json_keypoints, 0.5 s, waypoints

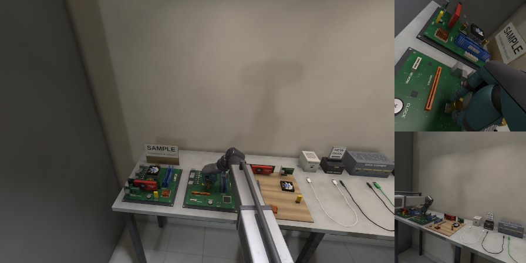R 738 127 46, -1 2 -100, 38 93 1, 0, tips 9 35 122, 24 56 121, 6 35 81, -8 31 74, -18 32 65. Base. Camera 44 173 782, 85 1 -52, 2 -100 0
{"arm": {"points": [740.1, 125.0, 166.3, 734.6, 118.0, 46.2, 742.2, 136.5, 46.5], "thumb": [8.9, 34.7, 122.5], "index": [24.2, 55.7, 121.4], "middle": [6.4, 34.5, 81.2], "ring": [-7.7, 31.0, 74.3], "little": [-17.9, 31.6, 65.5]}, "base": [0.0, 0.0, 0.000]}

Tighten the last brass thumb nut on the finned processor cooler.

{"arm": {"points": [739.8, 124.7, 166.4, 734.3, 117.8, 46.3, 741.8, 136.3, 46.5], "thumb": [17.6, 34.0, 121.7], "index": [16.0, 62.2, 121.9], "middle": [7.2, 34.1, 80.4], "ring": [-7.7, 31.1, 74.3], "little": [-17.8, 31.6, 65.6]}, "base": [-0.1, 0.0, 0.000]}
